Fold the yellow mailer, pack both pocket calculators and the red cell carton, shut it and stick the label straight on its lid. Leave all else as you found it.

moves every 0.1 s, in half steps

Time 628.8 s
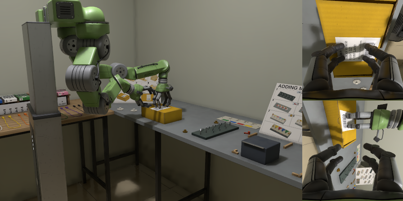C512 R498584647569547555537412529054t518465646i518535647m482535647r482465647e441564538 L517604688497600498422497437047t518536646i518473645m482472645r482535646e451543655

L498506500i500484503m500485503
L496492499i500484503m500485503
L493476507i500486502m500486502
L486458514
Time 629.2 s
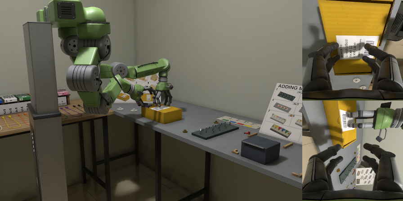C512 R498584648569547555537412529054t518465646i518535647m482535647r482465647e441565538 L517600689496600497422495437063t518536646i518456648m482457648r482535646e451542655

L472446526i500504499m500504499
L455448539500500500500i500508499m500508499
Re500498502 L440454555500500498500i500508499m500508499e470496523
L432462572e463500528
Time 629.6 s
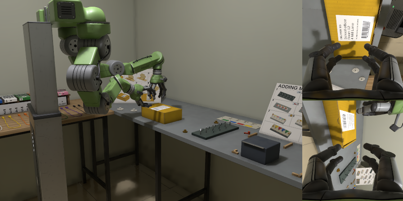C512 R498584648569547555537412529054t518465646i518535647m482535647r482465647e441564538 L506590699498600498422497437057t518536646i518463647m482463647r482535646e445539658

L424470583502500498500e464498533
L421472587e464496535
L424472583502500498500
L427472577
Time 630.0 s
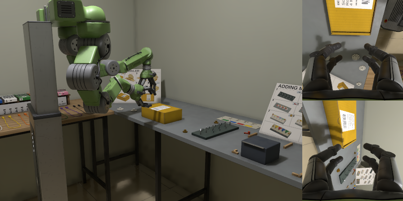C512 R498584648569547555537412529054t518465646i518535647m482535647r482465647e441563538 L490584717499600499422499437056t518536646i518464647m482464647r482535646e436539665

L437474567502500498500
L449478555
L466486535502500500500
L484494514
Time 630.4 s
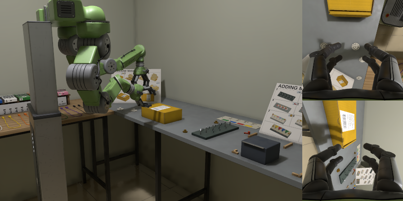C512 R498584648569547555537412529054t518465646i518535647m482535647r482465647e441563538 L480580727500600500422500437056t518536646i518464647m482464647r482535646e431536670

L496498499
hold
hold
hold
hold
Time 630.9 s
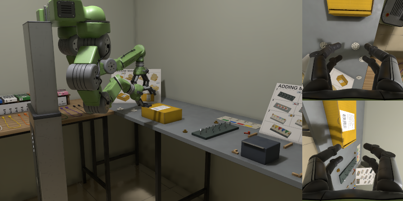C512 R498584648569547555537412529054t518465646i518535647m482535647r482465647e441564538 L480580727500600500422500437056t518536646i518464647m482464647r482535646e431536670

L499498494
hold
hold
hold
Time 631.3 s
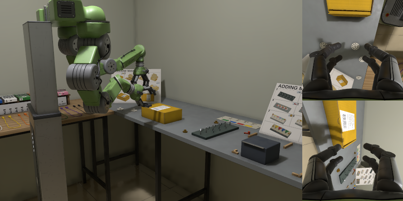C512 R498584648569547555537412529054t518465646i518535647m482535647r482465647e441564538 L480580727500600500422500437056t518536646i518464647m482464647r482535646e431537670

hold
hold
hold
hold
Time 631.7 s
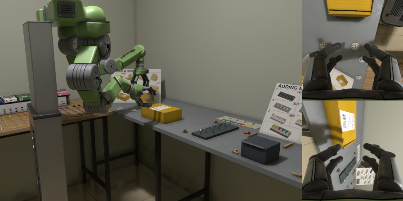C512 R498584648569547555537412529054t518465646i518535647m482535647r482465647e441564538 L480580727500600500422500437056t518536646i518464647m482464647r482535646e431537670

hold
hold
hold
hold
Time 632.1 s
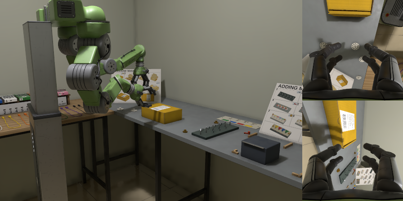C512 R498584648569547555537412529054t518465646i518535647m482535647r482465647e441564538 L480580727500600500422500437056t518536646i518464647m482464647r482535646e431537670

done
